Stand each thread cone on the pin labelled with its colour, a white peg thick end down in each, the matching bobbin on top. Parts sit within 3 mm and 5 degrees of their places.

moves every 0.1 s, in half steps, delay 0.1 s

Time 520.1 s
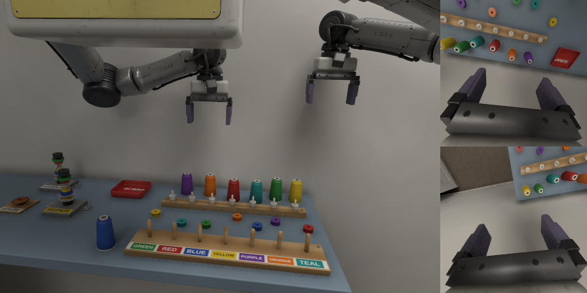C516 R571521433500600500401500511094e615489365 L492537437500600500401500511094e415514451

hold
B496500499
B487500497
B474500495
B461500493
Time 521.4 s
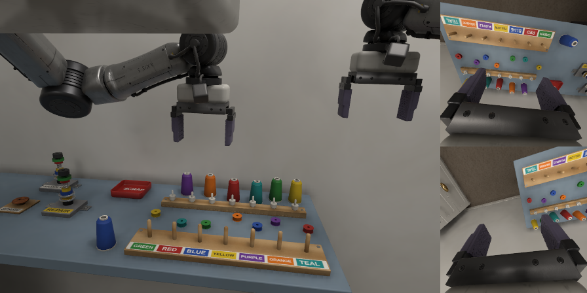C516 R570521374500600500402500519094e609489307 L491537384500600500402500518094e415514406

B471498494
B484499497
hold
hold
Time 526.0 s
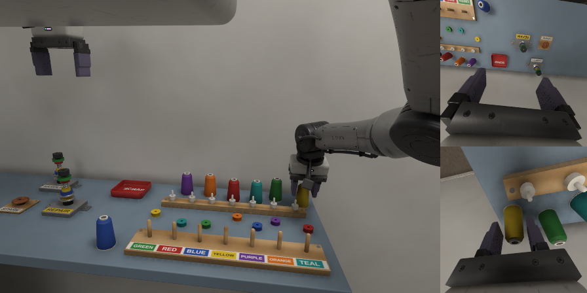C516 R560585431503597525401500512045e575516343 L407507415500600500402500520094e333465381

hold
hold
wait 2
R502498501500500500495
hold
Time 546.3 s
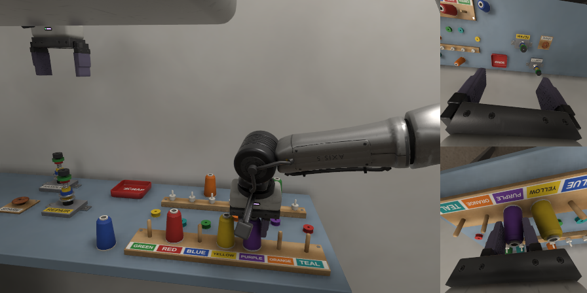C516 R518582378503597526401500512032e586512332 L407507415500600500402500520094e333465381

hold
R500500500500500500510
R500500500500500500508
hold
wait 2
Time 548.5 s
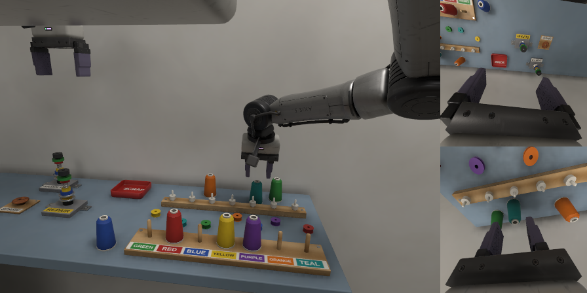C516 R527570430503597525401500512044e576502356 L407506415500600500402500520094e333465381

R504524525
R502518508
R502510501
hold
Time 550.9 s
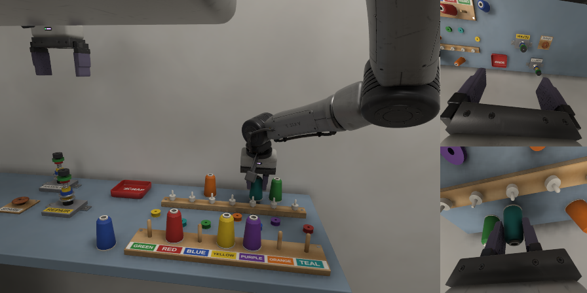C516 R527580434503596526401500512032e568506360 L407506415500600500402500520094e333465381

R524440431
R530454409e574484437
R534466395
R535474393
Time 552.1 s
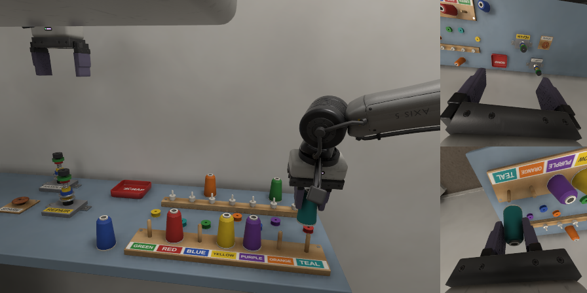C516 R546566376503596526401500512032e604492318 L407507415500600500402500520094e333465381

R502516497
R500506500
hold
R500500500
hold
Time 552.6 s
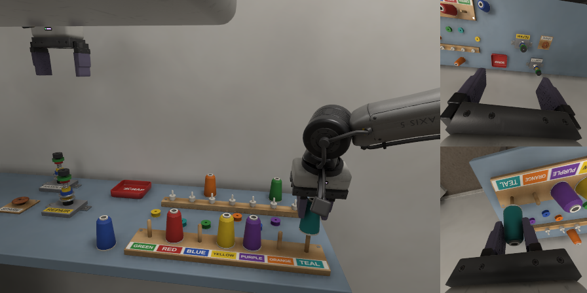C516 R546569375503597526401500512032e604493316 L407507415500600500402500520094e333465381

hold
hold
hold
R499500502
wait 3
R502506501
R503512499
R501518498
R500522500
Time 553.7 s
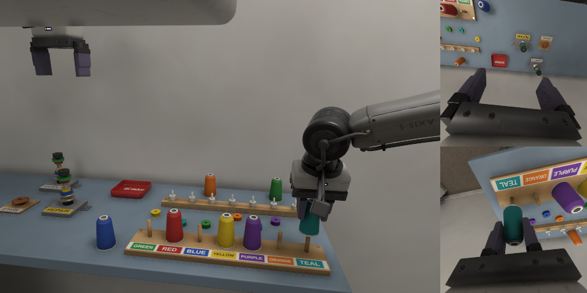C516 R546570375503597526401500512032e604493317 L407506415500600500402500520094e333465381

R500528500
R500534500
R501534498
R500532500
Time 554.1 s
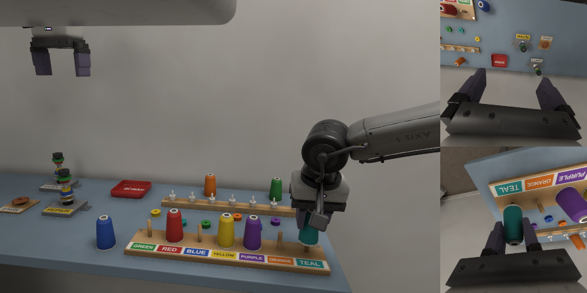C516 R546576375503597526401500512032e602496317 L407507415500600500402500520094e333465381

R500522500
R500514500
hold
hold
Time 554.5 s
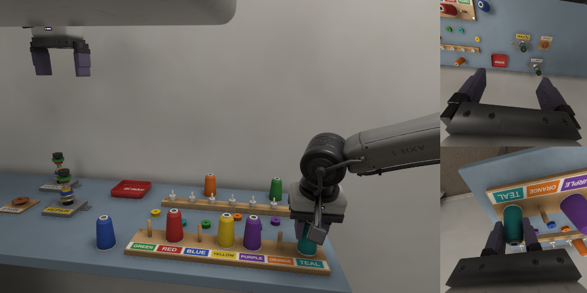C516 R546582375503596526401500512032e601498317 L407506415500600500402500520094e333465381

hold
R500500500500500500510
R500500500500500500509
hold
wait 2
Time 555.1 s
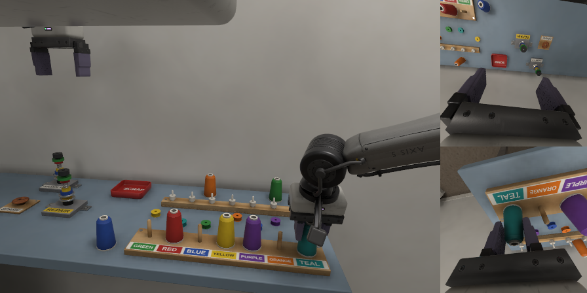C516 R546582375503596526401500512038e601499317 L407507415500600500402500520094e333465381

hold
R500492500
R500480500
R500466507
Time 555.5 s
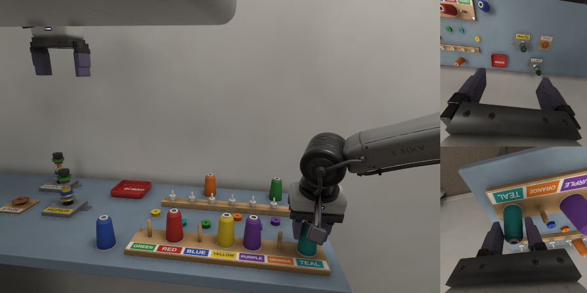C516 R546581375503597526401500512041e601498317 L407506415500600500402500520094e333465381

R500458516
R499458541
R496464571
R494472594500500500504
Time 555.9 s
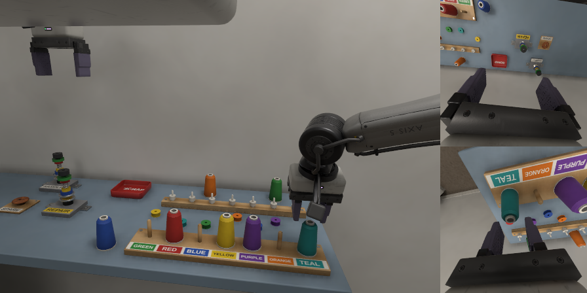C516 R546572381503596526401500512041e602495319 L407507415500600500402500520094e333465381

R493480600
R495488601
R494492603
R494496603
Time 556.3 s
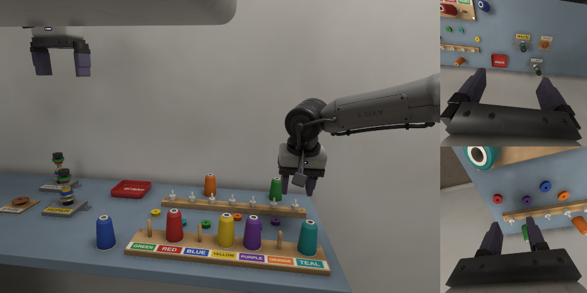C516 R545569403503597526401500512045e597497332 L407507415500600500402500520094e333465381

R494498603
R495504601
R495508601500500500500
R494512594
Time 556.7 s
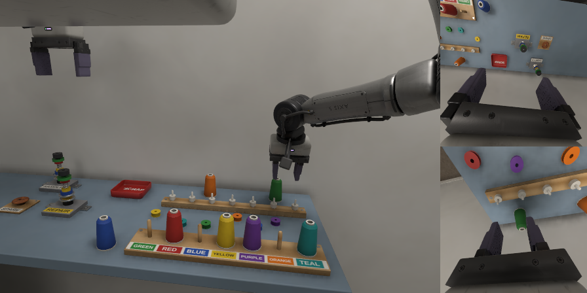C516 R544569425503597526401500512045e588498347 L407507415500600500402500520094e333465381

R496518579
R498524555500500500500
R500524528
R499520509
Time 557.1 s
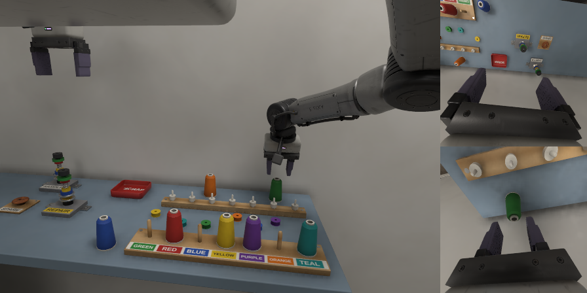C516 R543573440503597525401500512045e576500359 L407506415500600500402500520094e333465381

hold
hold
hold
hold
R500522500
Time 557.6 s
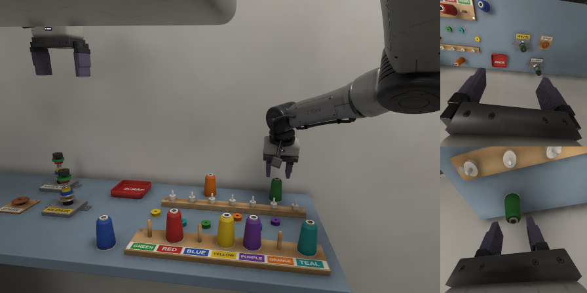C516 R543575441503597525401500512045e574501360 L407506415500600500402500520094e333465381

R500542500
R498548499
R500542500502500501482
R500526500
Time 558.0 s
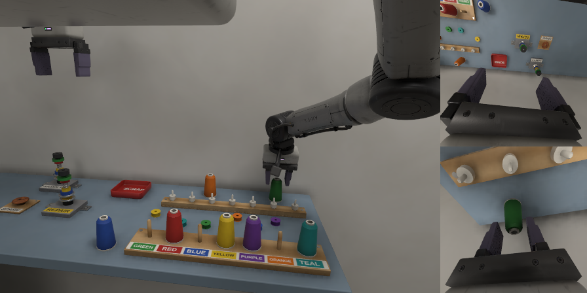C516 R543582441503597525401500512045e571504360 L407507415500600500402500520094e333465381

R501512498
R500504500
hold
hold
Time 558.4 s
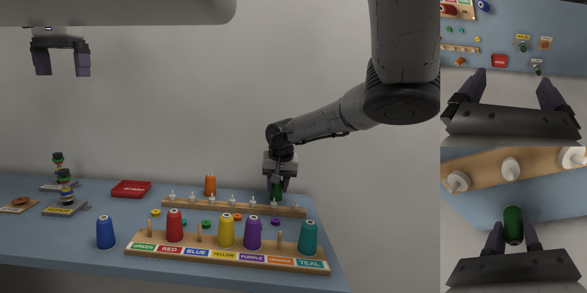C516 R543585441503597526401499512033e569505360 L407506415500600500402500520094e333465381

hold
R500500500500502500494
hold
hold
R497484498
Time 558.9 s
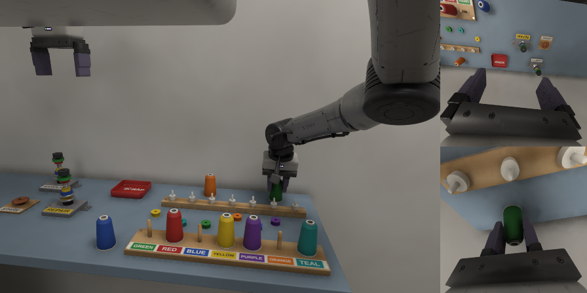C516 R543585441503597526401500513033e569505360 L407507415500600500402500520094e333465381

R491468495
R472452481
R449444464
R429448452
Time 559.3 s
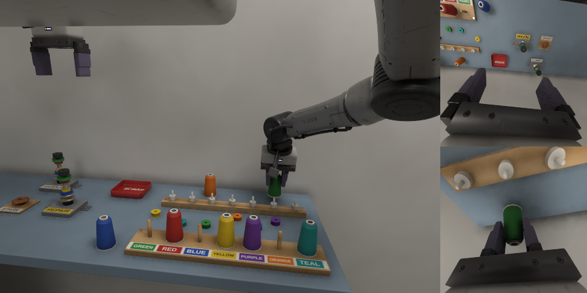C516 R540579439503596526401500513033e573503359 L407506415500600500402500520094e333465381

R420456447
R414466441
R415472439
R412476440
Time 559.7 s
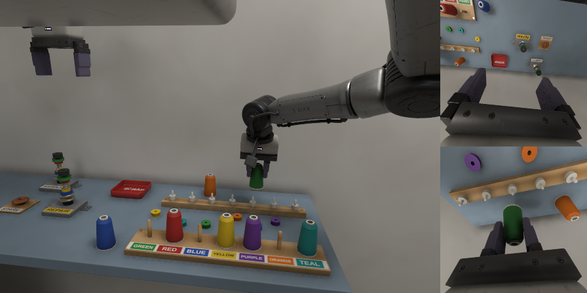C516 R524569427503596526401500513033e575502358 L407506415500600500402500520094e333465381

R411476442
R411480439
R412484437
R411488439e454530508
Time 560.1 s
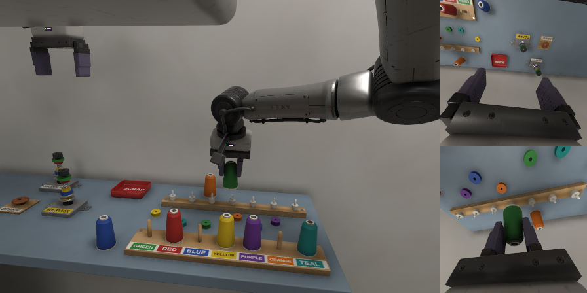C516 R505564414503596526401500513033e571505359 L407506415500600500402500520094e333465381

R411490442e449532508
R411492439e444532509
R413496438e438530510
R412502437e431532506
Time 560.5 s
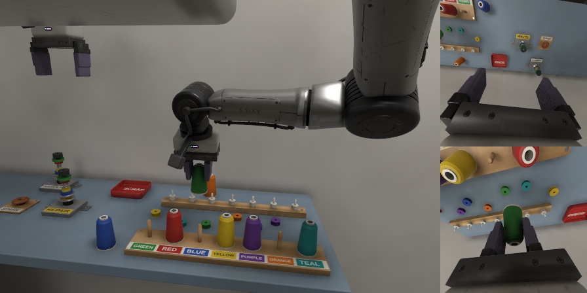C516 R485562401503596526401500513033e560512361 L407507415500600500402500520094e333465381

R412508440e427534502
R420518447e433526503
R437528457e445508512
R464530474e466502510
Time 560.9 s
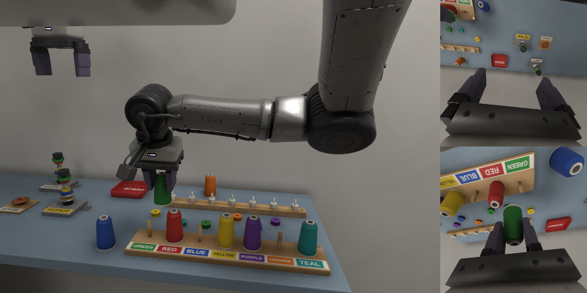C516 R466564388503597526401500513033e546518362 L407506415500600500402500520094e333465381

R487528490500498500500
R498518496
hold
R499502502
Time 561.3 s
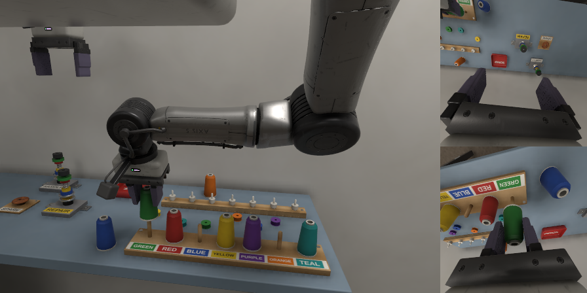C516 R462569385503596526401500512033e541519363 L407507415500600500402500520094e333465381

hold
hold
hold
R500502500
R500508500
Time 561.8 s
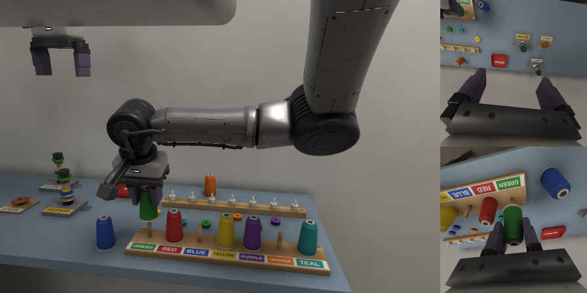C516 R462570385503596526401500512033e541519363 L407506415500600500402500520094e333465381

R498516499
R498522499
R500528500
R500532500
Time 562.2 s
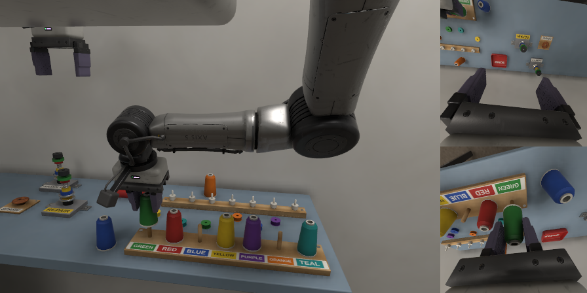C516 R461574385503597526401500512033e541520362 L407506415500600500402500520094e333465381

R500534500
R500532500
R500522500
R500512500
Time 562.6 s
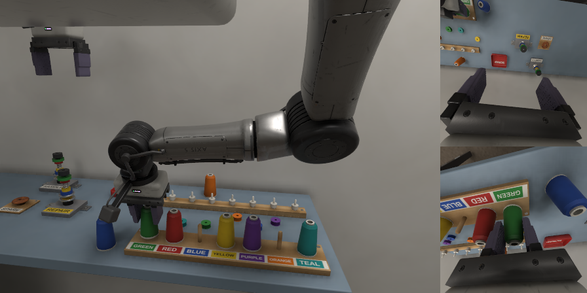C516 R461581385503597526401500512033e540522360 L407507415500600500402500520094e333465381

R500506500
hold
R500500500
hold
R500500500500500500510
R500500500500500500508
hold
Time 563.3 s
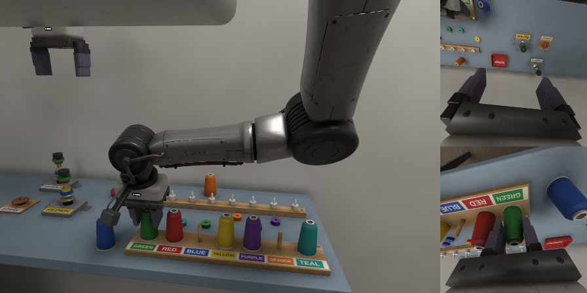C516 R461582385503597526401500512033e539522360 L407507415500600500402500520094e333465381

hold
hold
hold
R500498500
R500486500
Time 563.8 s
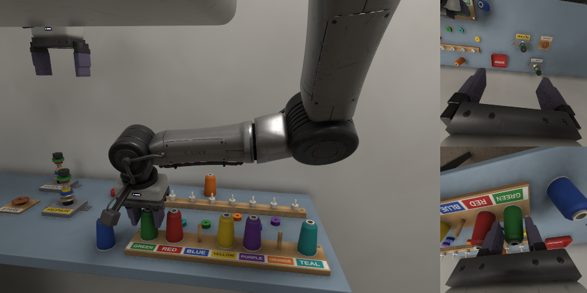C516 R461582385503597526401500512041e539522360 L407507415500600500402500520094e333465381

R502474501
R502464501
R496458500e500492507
R479464497e483498506
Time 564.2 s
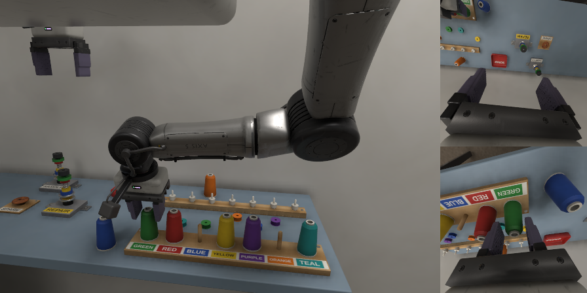C516 R461577385503597526401500512041e540521361 L407507415500600500402500520094e333465381

R456478493498500499504e461498512
R433488489e436488527
R417494487e419486527
R420502486e420482525
